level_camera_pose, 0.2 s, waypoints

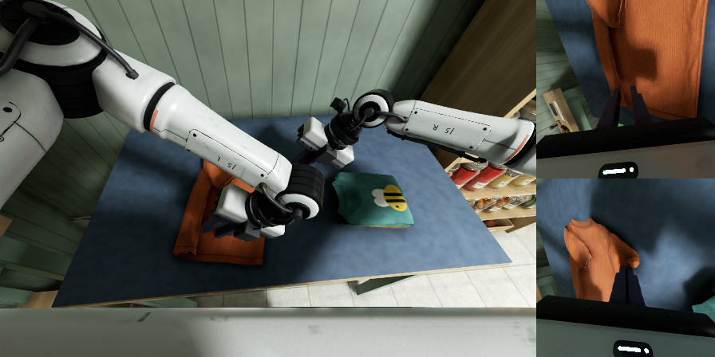R 51 450 337, -55 83 4, 82 55 -17, 2. L -122 442 176, -65 75 8, 75 66 -9, 22. Base. Head 0 54. Camera 481, 0 81 58, 100 0 0
R513612334445583504582555483002 L469611294435575508575566491022 B500500500 E500500

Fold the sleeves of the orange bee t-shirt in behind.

R513612334444583504582555483000 L470607294438578508577563491022
